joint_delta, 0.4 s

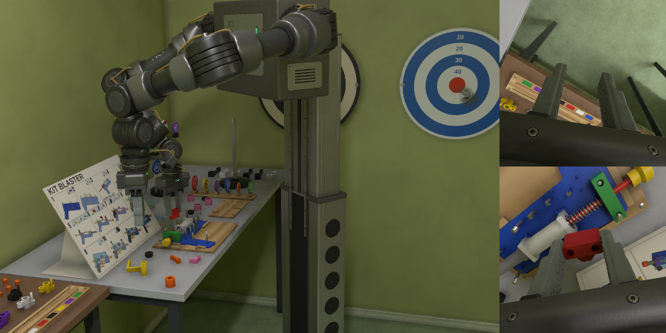R joints 61 31 -124 114 -51 -41 55, 280 -230 104, -1 0 -100, 94 35 -1, 37. L joints 84 23 -109 84 -69 -3 127, 551 199 260, 0 0 -100, 42 91 0, 35. Torso joints 932. Base. Camera 992 1447 716, -50 -83 -25, -85 52 -3

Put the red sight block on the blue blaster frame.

R437601502483609470118490 L499500499496502501497500 T501 B500500500
